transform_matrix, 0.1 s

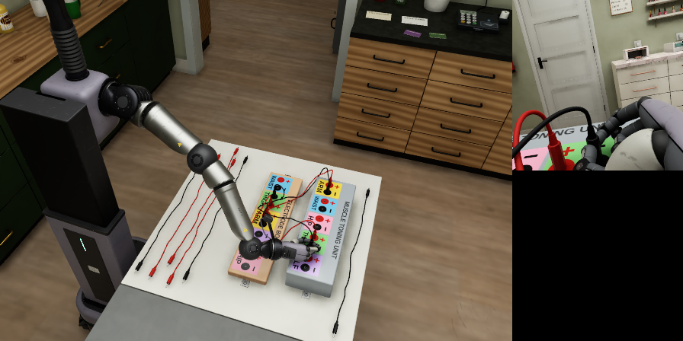R -9 -777 88, 81 -41 -42, -35 -91 20, 0, tips 19 31 90, 16 48 92, 6 38 52, -8 36 47. Base. Camera -840 -892 1185, 68 25 -69, 35 -94 1
matrix: 0.468 -0.353 0.810 -0.009 0.013 -0.914 -0.405 -0.777 0.884 0.200 -0.423 0.088; gripper: 0.000; thumb: 0.019 0.031 0.090; index: 0.016 0.048 0.092; middle: 0.006 0.038 0.052; ring: -0.008 0.036 0.047
base: 0.000 0.000 0.000

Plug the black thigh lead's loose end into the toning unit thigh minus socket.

matrix: 0.467 -0.353 0.811 -0.010 0.012 -0.914 -0.405 -0.777 0.884 0.199 -0.422 0.090; thumb: 0.017 0.042 0.083; index: 0.018 0.036 0.083
